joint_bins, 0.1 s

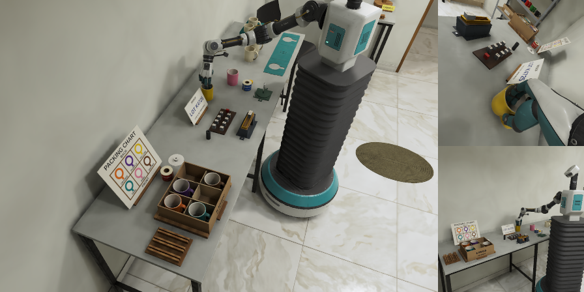R joints 15 50 66 78 -71 -64, 425 -529 79, -2 -3 -100, 76 64 -4, 26, tips 15 26 124, 23 67 125, 6 67 125, -10 40 66, -21 39 60. Torso joints 444. Base. Camera 1388 729 1227, -44 -53 -73, -77 63 1

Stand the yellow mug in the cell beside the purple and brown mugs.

128 128 128 128 128 128 69 128 128 128 128 128 128 128 128 128 128 128 128 128 128 128 128 128 128 128
